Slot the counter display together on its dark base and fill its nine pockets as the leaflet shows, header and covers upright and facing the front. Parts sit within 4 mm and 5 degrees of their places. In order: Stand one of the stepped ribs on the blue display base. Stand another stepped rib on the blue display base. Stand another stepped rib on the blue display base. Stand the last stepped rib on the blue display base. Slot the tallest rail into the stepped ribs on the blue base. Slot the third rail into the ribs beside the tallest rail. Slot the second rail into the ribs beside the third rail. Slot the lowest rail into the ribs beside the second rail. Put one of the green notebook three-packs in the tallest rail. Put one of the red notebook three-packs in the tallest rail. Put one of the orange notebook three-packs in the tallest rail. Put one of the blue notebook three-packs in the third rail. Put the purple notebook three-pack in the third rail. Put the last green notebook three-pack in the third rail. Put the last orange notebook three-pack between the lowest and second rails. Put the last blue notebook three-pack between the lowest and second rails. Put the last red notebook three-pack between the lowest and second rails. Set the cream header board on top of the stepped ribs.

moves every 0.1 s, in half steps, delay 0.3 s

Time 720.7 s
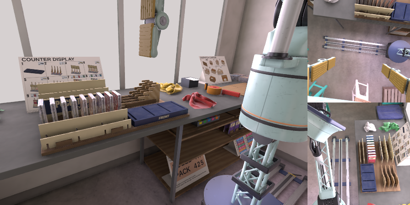C520 R478506296500600500585500553176e553355358

hold
R498500500
R494500503 B500499502
R489500508500502500500 B500498504
R485500510 B500496505
R480500513500504500500 B500495507
R474500516500504500500 B500494509
R468500518500504500500 B500493511
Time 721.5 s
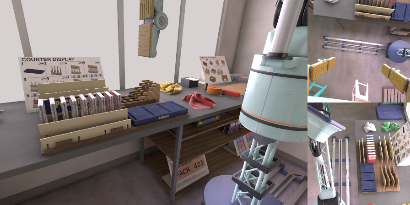C520 R478506296500600500585500553176e553355358

R462500521500504500500 B500492512
R459500526500506502500 B500491513
R455500528500506502500 B500490515
R450500531500506500500 B499489517
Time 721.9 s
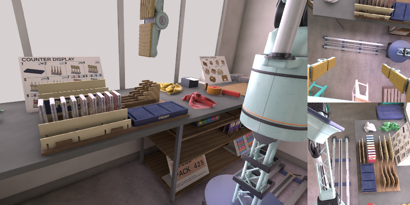C520 R478506296500600500585500553176e554357358

R446500533500508500500 B499488518
R444502534500508502500 B500487519
R439500540500508502500 B499486520
R435500541498508502500 B498485521
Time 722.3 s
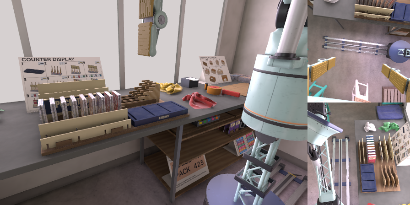C520 R477506296501600500585499553176e555359359

R433502541500510502500 B498484523
R430500548500510502500 B499484523
R427500546500510502500 B498484524
R424502549498508502500 B497484525
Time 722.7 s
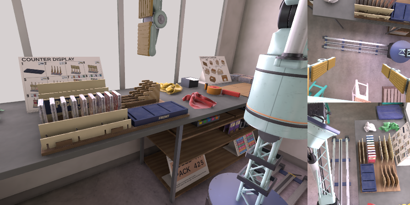C520 R477506296501600500585499553176e557363360

R424502549500510502500 B497483525
R422498553500510502500 B497483525
R418500553500510502500 B496483525
R420502551500510502500 B496483526
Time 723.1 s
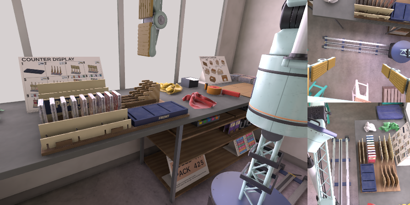C520 R477506296501600500585499553176e559368362

R420502551500510502500 B496482526
R421500555498510502500 B496483525
R421502555498510502500 B495483525
R422500553500510502500 B495484525
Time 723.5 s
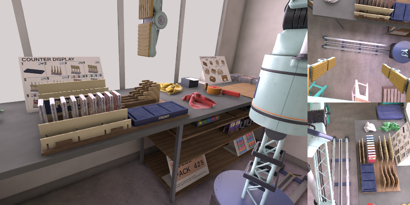C520 R477506296501600501585499553176e561374363

R424500551500510502500 B495484524
R424502551500510502500 B495485524
R426502550498508502500 B494485523
R432502547500508502500 B494486522
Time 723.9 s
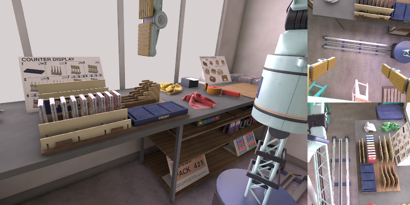C520 R478506296501600500585499553176e564380364

R433500545500508502500 B495487521
R435500545500508502500 B495488519
R439504542500508500500 B495488518
R445500538498506502500 B495489517
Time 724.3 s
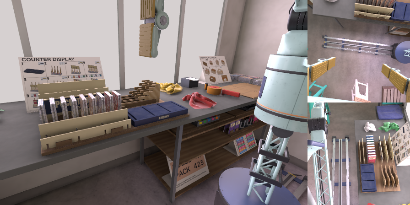C520 R478506296501600500585499553176e566387365

R446502537498506502500 B495490517
R454502532500506502500 B496492515
R457500528500506502500 B496492513
R463500525 B496493511
